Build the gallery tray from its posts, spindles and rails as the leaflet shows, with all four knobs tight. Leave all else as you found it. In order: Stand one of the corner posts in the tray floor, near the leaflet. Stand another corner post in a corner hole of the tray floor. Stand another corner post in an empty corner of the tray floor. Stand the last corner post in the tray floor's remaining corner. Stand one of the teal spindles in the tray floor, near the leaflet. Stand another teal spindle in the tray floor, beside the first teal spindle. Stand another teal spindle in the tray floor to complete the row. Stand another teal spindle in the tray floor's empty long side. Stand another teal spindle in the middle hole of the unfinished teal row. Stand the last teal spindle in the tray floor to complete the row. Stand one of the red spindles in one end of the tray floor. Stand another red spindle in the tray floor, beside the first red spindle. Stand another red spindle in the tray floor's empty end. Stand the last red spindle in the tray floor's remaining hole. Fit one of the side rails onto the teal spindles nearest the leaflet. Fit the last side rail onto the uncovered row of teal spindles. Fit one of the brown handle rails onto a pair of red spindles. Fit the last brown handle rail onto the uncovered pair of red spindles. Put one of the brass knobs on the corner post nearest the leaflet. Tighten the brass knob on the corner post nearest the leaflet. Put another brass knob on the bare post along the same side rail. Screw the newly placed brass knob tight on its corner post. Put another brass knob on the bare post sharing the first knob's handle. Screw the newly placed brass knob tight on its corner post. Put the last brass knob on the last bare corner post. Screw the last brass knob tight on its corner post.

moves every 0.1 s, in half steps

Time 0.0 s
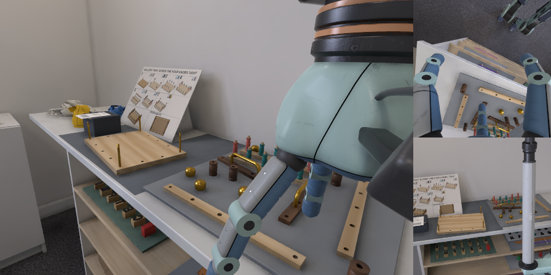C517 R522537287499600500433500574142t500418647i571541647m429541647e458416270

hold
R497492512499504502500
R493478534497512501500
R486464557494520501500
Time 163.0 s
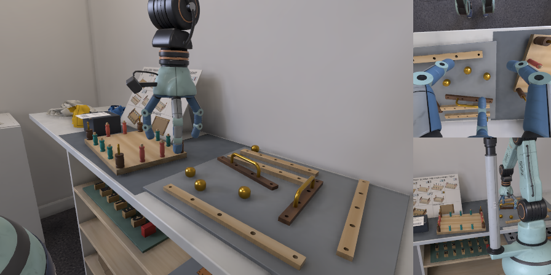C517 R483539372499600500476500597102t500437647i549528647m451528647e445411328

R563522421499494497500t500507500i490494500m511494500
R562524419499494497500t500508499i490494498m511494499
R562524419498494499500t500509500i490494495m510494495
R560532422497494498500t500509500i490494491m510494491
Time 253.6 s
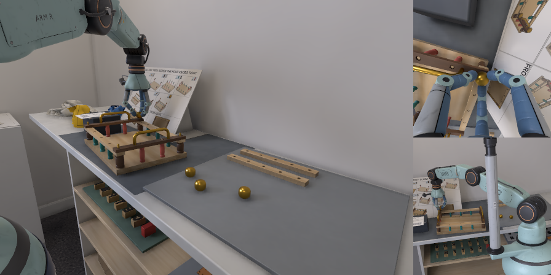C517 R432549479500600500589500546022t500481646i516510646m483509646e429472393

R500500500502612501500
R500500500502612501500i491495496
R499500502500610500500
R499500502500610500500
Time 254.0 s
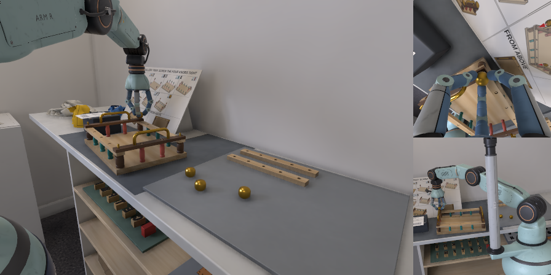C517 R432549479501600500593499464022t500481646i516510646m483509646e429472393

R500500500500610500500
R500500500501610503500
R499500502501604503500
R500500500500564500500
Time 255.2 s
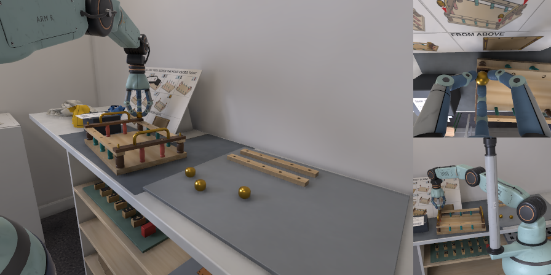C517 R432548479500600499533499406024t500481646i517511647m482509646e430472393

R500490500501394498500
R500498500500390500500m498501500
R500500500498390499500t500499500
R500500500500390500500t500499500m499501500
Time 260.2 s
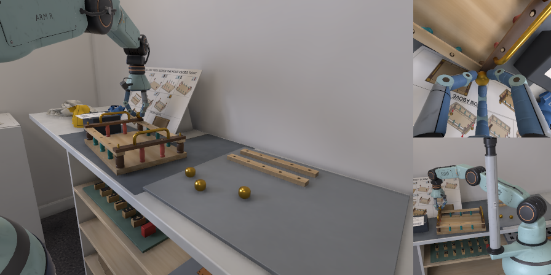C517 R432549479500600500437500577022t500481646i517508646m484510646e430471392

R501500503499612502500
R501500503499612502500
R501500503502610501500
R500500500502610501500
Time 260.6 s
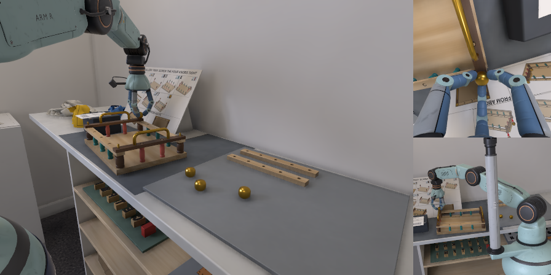C517 R432549479500600500516500599022t500481646i517509646m484509646e430471392

R500500500500610500500
R501500503500610500500
R501500503502610501500
R502500501502612501500
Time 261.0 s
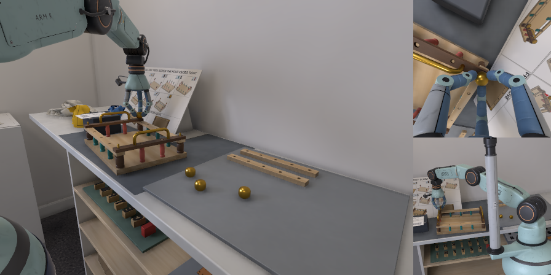C517 R432549479501600500584499555022t500481646i516509646m483509646e429472393

R502500501499612502500
R500500500499610502500t500509496i490495495
R500500500500610500500
R500500500500610500500
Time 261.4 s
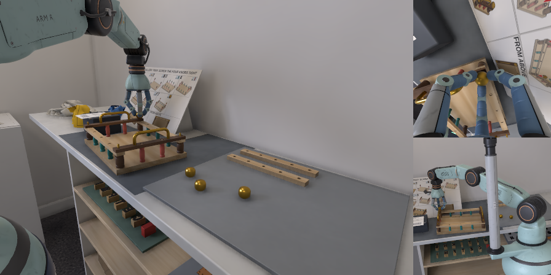C517 R432549479500600499597499474022t500481646i516509646m483509646e429473393

R501500503500610500500
R501500503502610501500
R500500500502610501500
R500500500500604500500
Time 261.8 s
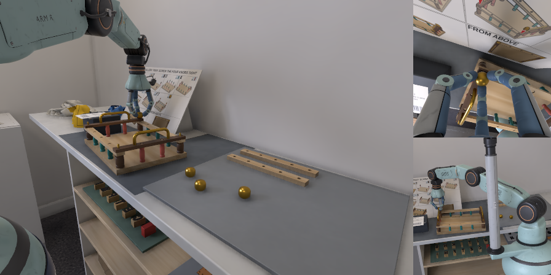C517 R432549479500600500546500411021t500482646i516510646m483509646e430473393

R500500500500564500500
R500500500500522500500
hold
Rt500508497i491494496
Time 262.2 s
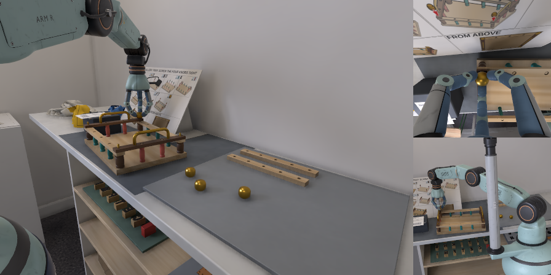C517 R432549479500600499518499402021t500482646i516509646m483510646e430473393

Rt500506498i493495497m507495497
R499496502t500502499i498498499m502498499
R499494502500492500500t500499500i501501500m499501500
R500490500500454500500t500498500i502501500m498501500
R500486500501412498500t500498500
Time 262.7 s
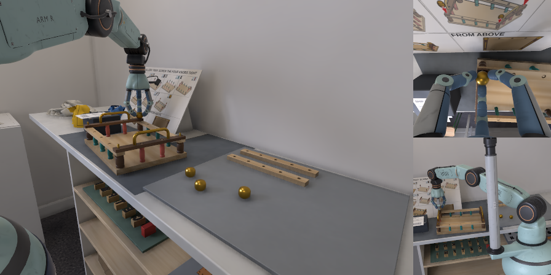C517 R432548479500600499525499403025t500481646i518511647m482510647e430473393

R500490500501392498500
R500498500500390500500t500499500i501501500m499501500
R500500500500390500500t500498500i501501500
R500500500500390500500i501501500
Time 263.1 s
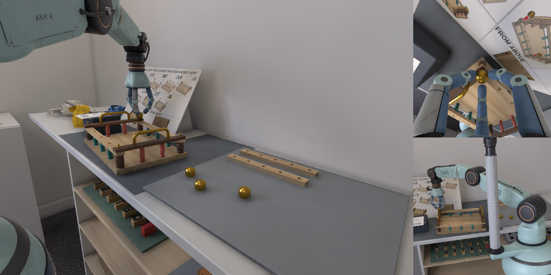C517 R432547479500600500591500460028t500479646i519511646m481511646e429472393

R500500500501390498500
R500500500501390498500
R500500500498388499500
R500500500498388499500
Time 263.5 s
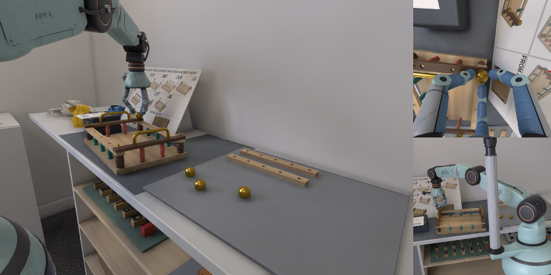C517 R432547479501600500591499541029t500477646i519511647m481511646e429471392

R500500500500388500500
R501500498500390500500
R501500498500392500500
R500500500501390498500
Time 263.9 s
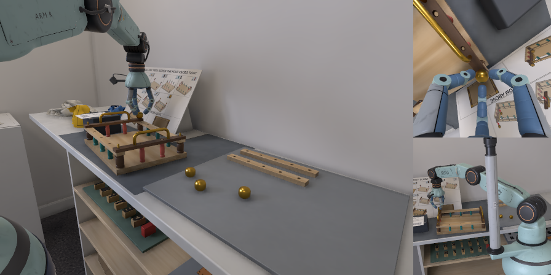C517 R432547479500600500531500595029t500477646i519511647m481511646e430471392

R500500500501390498500
R500500500498390499500
R500500500498390499500
R500500500500390500500
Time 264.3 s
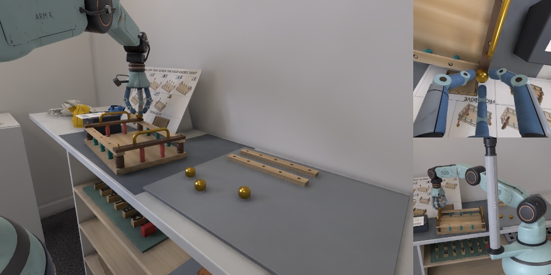C517 R432547479500600500450500586029t500477646i519511647m481511646e430471392

R500500500500390500500
R500500500501388498500
R500500500501388498500
R500500500501390498500
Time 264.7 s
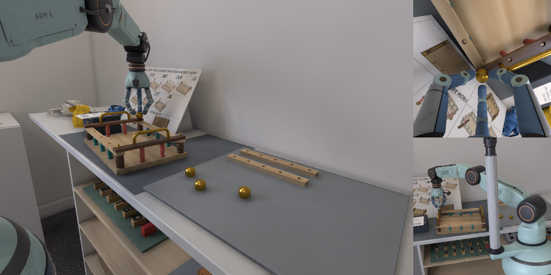C517 R432547479499600500405499530029t500477646i519511647m481511646e430471392

R500500500498390499500
R500500500498390499500
R500506500501390498500
R500510500501390498500
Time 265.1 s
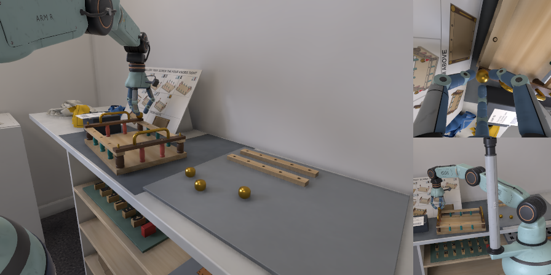C517 R432547479500600500419500441029t500477646i519511647m481511646e430472393

R500510500500388500500
R500510500500398500500
R500506500500436500500
R500502500500476500500
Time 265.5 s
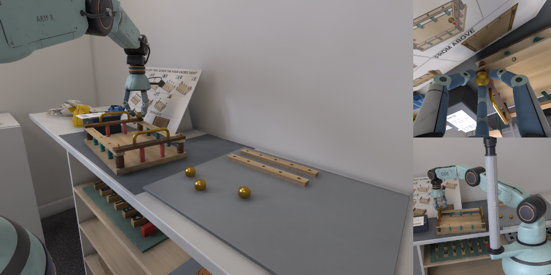C517 R432549479500600499475499403029t500477646i519511647m481511646e430473393

R500500500
hold
Rt500504500i496497500m504498500
hold
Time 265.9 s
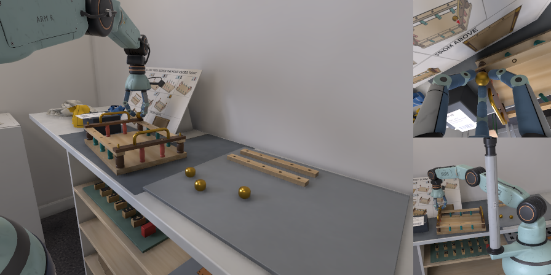C517 R432549479500600499477499403026t500479646i518510647m482511647e430473393

Rt500504500i496497500m504497500
Rt500499500i499500499m501499499
Rt500503499i495497498m505497498
Rt500506497i491495495m509495495
R500500500500508500500t500509496i488493494m512493494
R500500500500546500500
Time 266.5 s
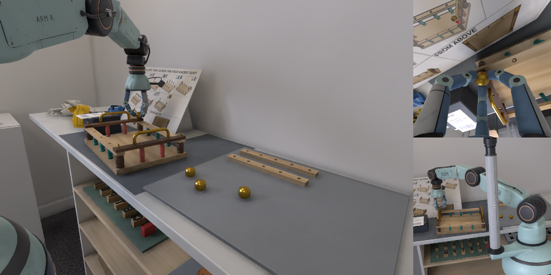C517 R432549479500600499476499403023t500481646i517509646m483510646e430473393

R500500500500588500500
R500500500500608500500t500507497m510493495
R500500500500610500500i488495495
R500500500500610500500m509493495
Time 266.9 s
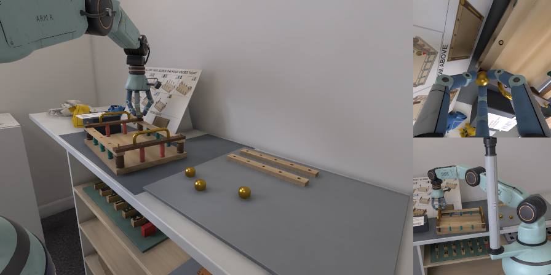C517 R432549479500600500422500437022t500481646i517509646m484510646e430472393

R500500500501610503500
R500500500501612503500
R500500500500612500500
R500500500500612500500
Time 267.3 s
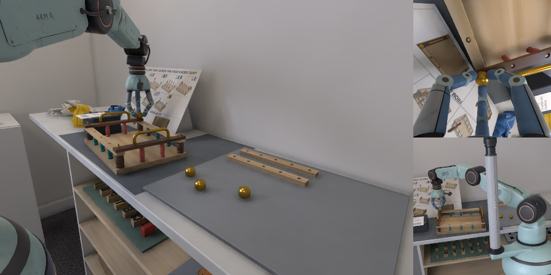C517 R432549479500600500403500526022t500481646i517509646m484510646e430472393

R500500500499610502500
R502500501499610502500i488498494m509492495
R502500501500610500500
R500500500500612500500
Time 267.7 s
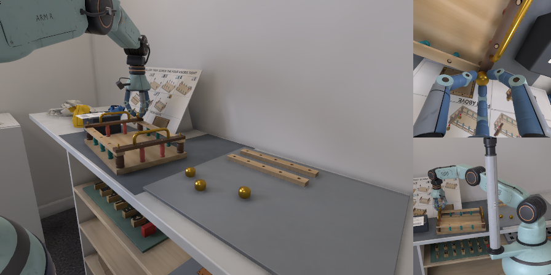C517 R432549479500600500454500589022t500481646i517508646m484510646e430472393

R500500500502612501500
R500500500502610501500
R500500500500610500500
R502500501499610502500
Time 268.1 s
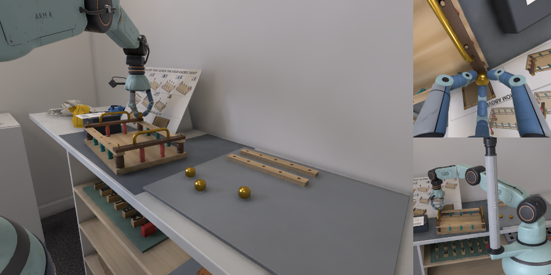C517 R432549479500600501525499597022t500481646i517509646m484510646e430471392

R502500501501612503500
R500500500502612501500
R500500500500612500500
R500500500500610500500
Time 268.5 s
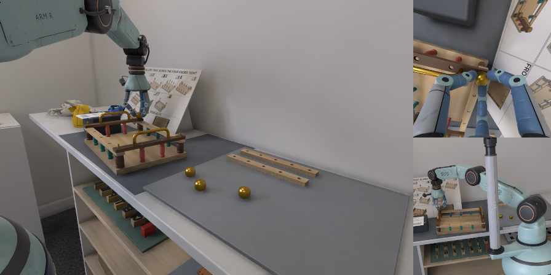C517 R432549479500600500589499546022t500481646i516509646m484510646e430472393

R500500500500610500500
R500500500500610500500
R500500500502610501500
R500500500502612501500
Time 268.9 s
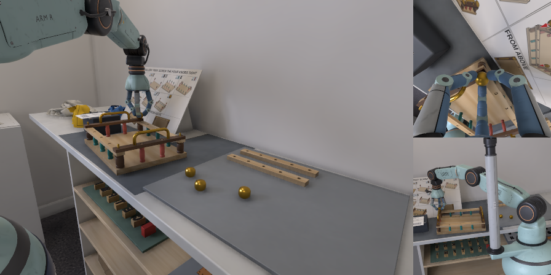C517 R432549479501600500589499455022t500481646i516509646m484510646e429472393

R500500500499612502500
R499500502499610502500
R500500500500602500500
R500500500500564500500
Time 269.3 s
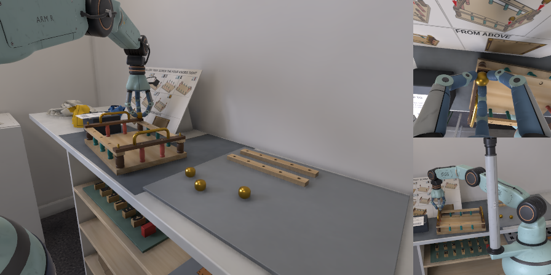C517 R432549479500600499528499404022t500481646i516509646m484510646e430473393

hold
hold
hold
R499496502t500504499i495498498m504495498
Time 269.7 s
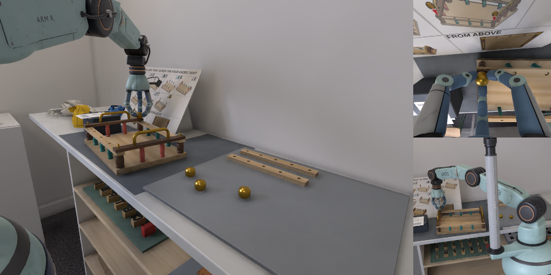C517 R432549479500600499519499402021t500481646i516509646m484510646e430473393

R499494502501494498500t500499500i499500500m500501500
R500488500501456498500t500498500i502501500m498501500
R500484500501412498500
R500492500500392500500
